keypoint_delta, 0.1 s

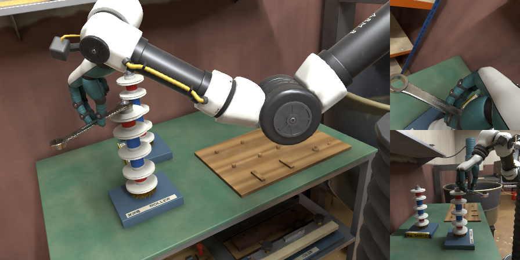R -230 259 596, -2 100 1, -81 -2 58, 12, tips 14 30 125, 23 56 125, 6 59 125, -10 43 56, -22 42 51. Base. Camera 544, -5 46 89, 99 10 0

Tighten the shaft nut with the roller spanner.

R487499510486500506510500497t505527490i497486494m500493497r500500500l500500500 B500500500
